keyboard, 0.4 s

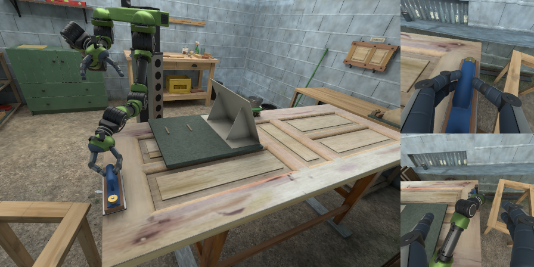R -384 215 780, 42 57 -71, -86 0 -51, 124, tips 0 -71 146, 12 70 147, -12 70 146. L -283 488 502, 44 54 -71, -86 3 -51, 18, tips 0 15 142, 12 -18 145, -12 -21 146. Base. Camera 1373, 5 51 86, 100 -10 0

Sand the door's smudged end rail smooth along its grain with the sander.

L> d30 f1 s69 x15 B 0 0 -0.1
